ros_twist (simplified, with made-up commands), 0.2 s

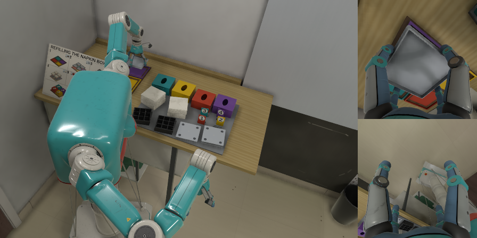R 416 -261 1058, 0 0 -100, -93 37 0, 126, tips 0 -73 123, 73 0 123, 0 73 123, -72 0 124. L 68 805 905, 0 -1 -100, 90 -44 0, 118, tips 0 65 124, 66 0 124, 0 -66 124, -66 0 124. Base. Camera 282 -838 2023, 5 71 -70, 100 2 9

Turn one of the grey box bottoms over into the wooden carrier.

right_twist: {linear: {x: 0.000, y: 0.000, z: 0.000}, angular: {x: 0.00, y: 0.00, z: 0.00}}
right_gripper: {position: 0.126}
right_thumb: {thumb_x: 0.000, thumb_y: 0.000, thumb_z: 0.000}
right_index: {index_x: 0.000, index_y: 0.000, index_z: 0.000}
right_middle: {middle_x: 0.000, middle_y: 0.000, middle_z: 0.000}
right_ring: {ring_x: 0.000, ring_y: 0.000, ring_z: 0.000}
left_twist: {linear: {x: -0.004, y: 0.006, z: -0.139}, angular: {x: 0.00, y: 0.00, z: 0.00}}
left_gripper: {position: 0.102}
left_thumb: {thumb_x: 0.000, thumb_y: 0.000, thumb_z: 0.000}
left_index: {index_x: 0.000, index_y: 0.000, index_z: 0.000}
left_middle: {middle_x: 0.000, middle_y: 0.000, middle_z: 0.000}
left_ring: {ring_x: 0.000, ring_y: 0.000, ring_z: 0.000}
cmd_vel: {linear: {x: 0.000, y: 0.000}, angular: {z: 0.00}}
